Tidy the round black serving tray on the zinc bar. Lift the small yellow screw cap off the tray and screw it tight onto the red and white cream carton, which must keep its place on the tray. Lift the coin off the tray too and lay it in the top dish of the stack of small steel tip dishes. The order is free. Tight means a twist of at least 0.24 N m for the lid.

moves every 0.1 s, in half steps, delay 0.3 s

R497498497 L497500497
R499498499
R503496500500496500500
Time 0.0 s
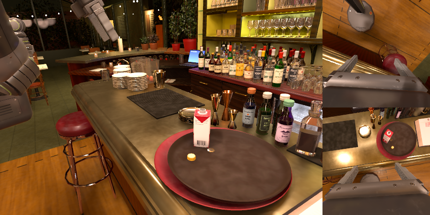C522 R462509408540590516544496411110e431466326 L324547511500600500421500562110e267455486

R511490502501492499500
R520482505501488499500 L499498499
R527478506501482499500
R537474507503478497500
R546470507503474497500
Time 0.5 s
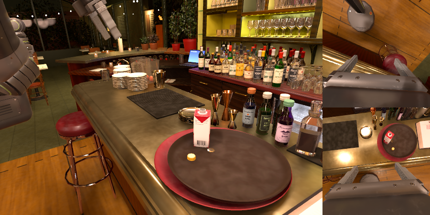C522 R465507409540590519550496413110e433467326 L324547511500600500421500562110e267455486

R555468505503472497500
R564470502503470494500
R571474497503466494500
R579480494503464494500
R586488490503464494500
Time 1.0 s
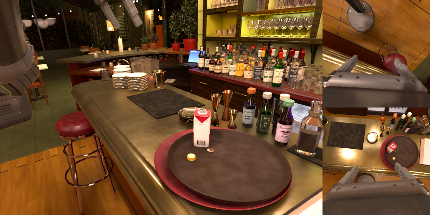C522 R481499411535588532572496431110e444475327 L324547511500600500421500562110e267455486

R591498484501464493500
R594512478501464493500
R594528475501464496500e555566521
R592544474501464496500e549566524
R587560471501464496500
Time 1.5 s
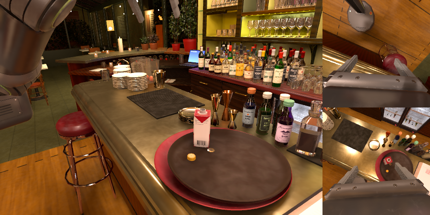C522 R504498408526586544590494457110e460491330 L324547511500600500421500562110e266455486

R580576470501464499500
R570586472501466499500
R560596476501466501500
R547604478501466501500
R536608484503468503500
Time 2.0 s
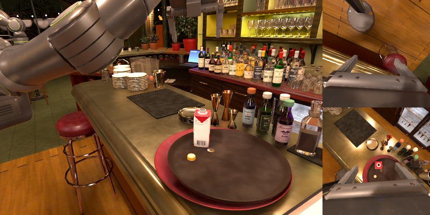C522 R528516400510585552599494490110e472508336 L325546511500600500421500562110e266455486

R524604486503470503500
R512600490504472504500
R502592491504474504500
R497582494504476504500
R493570496504480504500
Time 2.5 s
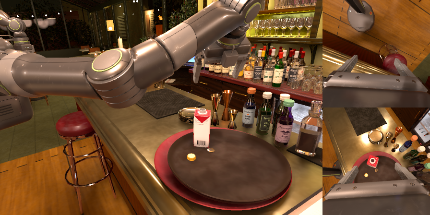C522 R539548396489582556597498523110e478526345 L325547511500600500421500562110e266455486

R491558498504484504500
R491544498503488503500
R493526499501492501500
R493510499
hold
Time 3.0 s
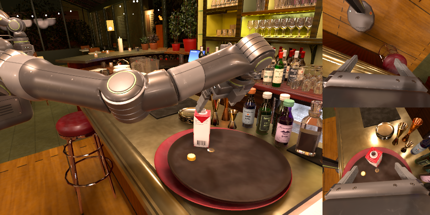C522 R538564395477579557593500538110e480536351 L325547511500600500421500562110e266455486

R496498499
hold
hold
hold
hold
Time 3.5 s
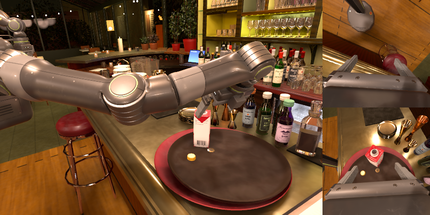C522 R538566395476579556592500539110e480537352 L325547511500600500421500562110e266455486

R492496500
R490494499
hold
hold
hold
R497508494500500500460
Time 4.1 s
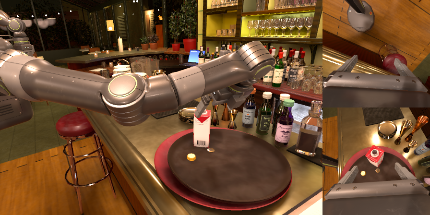C522 R538565395476579556592500539110e480537351 L325547511500600500421500562110e266455486

R500518489500500500460
R505536483500500500460
R505552480501500499460
R501568490501500499460
R496578502500500500462
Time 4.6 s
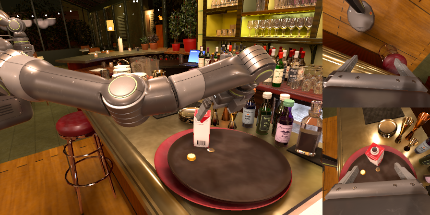C522 R539572393476579557592500539086e480538352 L325547511500600500421500562110e266455486

R489572512
R487560518
R488540513
R490522507
R494510503
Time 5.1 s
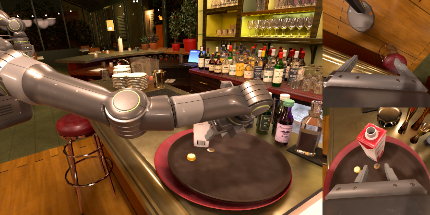C522 R538591394476579557592500539041e479548353 L325547511500600500421500562110e266455486

hold
R497498500
hold
hold
hold
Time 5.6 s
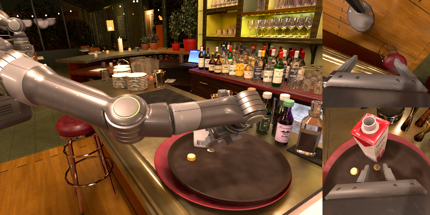C522 R538593395476579557592500539041e478550354 L325547511500600500421500562110e266455486

R492506506500500500494
R489518512
R489528517
R491532516
R492524509
R494514503
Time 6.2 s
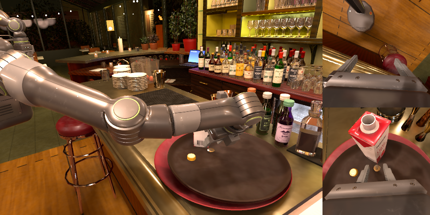C522 R537596397476579557592500539041e478552354 L325547511500600500421500562110e266455486

hold
R496502499499500499500
hold
hold
hold
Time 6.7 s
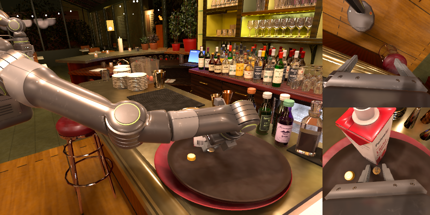C522 R536601399476579557592500539035e477554355 L324547511500600500421500562110e266455486

R497502500500500500487
hold
hold
hold
hold
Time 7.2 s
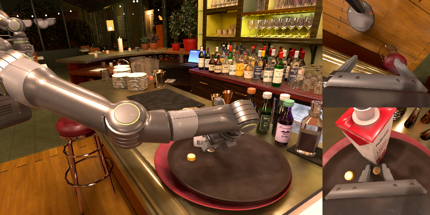C522 R536601399476579557592500539035e477554355 L324547511500600500421500562110e266455486

hold
R496502499
hold
hold
R497494497500502500500
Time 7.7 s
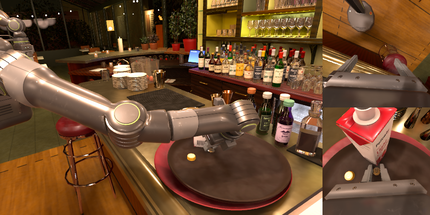C522 R536601399476579557592500539022e477554355 L324547511500600500421500562110e266455486

R498484496500504500500
R501460493500506500500
R502434489499510499500
R502412486499514499500
R502400483500516500500
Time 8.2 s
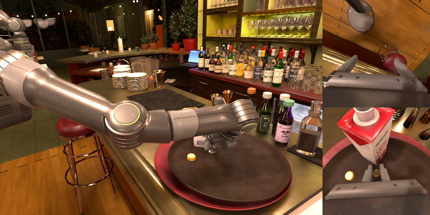C522 R537599399477579557593500537022e477552353 L325547511500600500421500562110e266455486

R505394483503516500500
R507396487501516499500
R504402504500520500500
R500414527500526500500
R492444558500530500500
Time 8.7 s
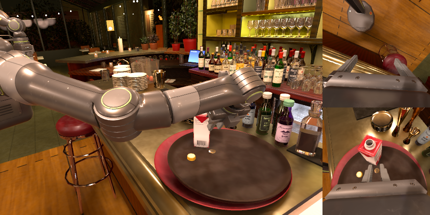C522 R539574394486579560597500524022e476538343 L324546511500600500421500562110e266455486

R486478583500530500500
R485504595503530500500
R486516601503528500500
R484522600500526500500
R484520597500526500500
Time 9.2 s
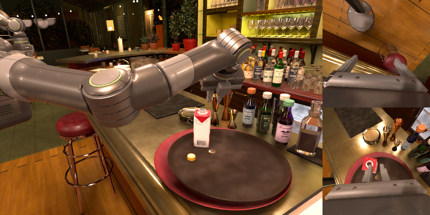C522 R538559411503579561600500495022e476534341 L324547511500600500421500562110e266455486

R483520598501526499500
R483520598501526499500
R482524596500528500500
R484530591500528500500
R486544585500528500500
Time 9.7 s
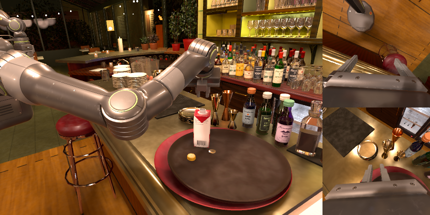C522 R535565436517579559596500473022e479551357 L325546511500600500421500562110e266455486

R489560577500528500500
R491572565501526499500
R494578554501524499500
R494574538500520500500
R495564523499514499500
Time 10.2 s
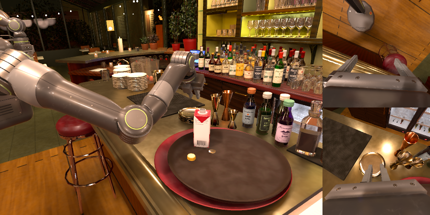C522 R532578461531579553586500449022e475570381 L324547512500600500421500562110e266455486

R496544510
R497524500
R498508496
hold
hold
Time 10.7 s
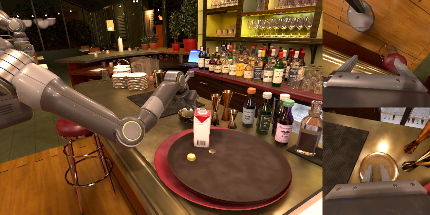C522 R531595469538579548579499438022e468579388 L324547512500600500421500562110e266455486

hold
hold
hold
R500498497
hold
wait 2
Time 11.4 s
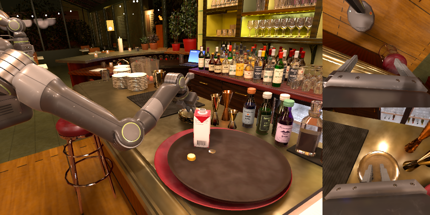C522 R531596469538579548579499438022e468579388 L324547511500600500421500562110e266455486

R499484499500498500519
R498468496500494500500
R498446482500486500500
R499430466501482501500
R502420450500480500500
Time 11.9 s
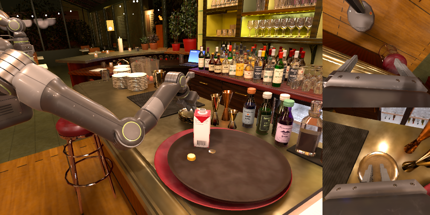C522 R531592468536579549581500441022e469577388 L324547512500600500421500562110e266455486

R505418442500478500500
R504426433500476500500
R506436423500476500500
R507452413500476500500
R508464406501476501500
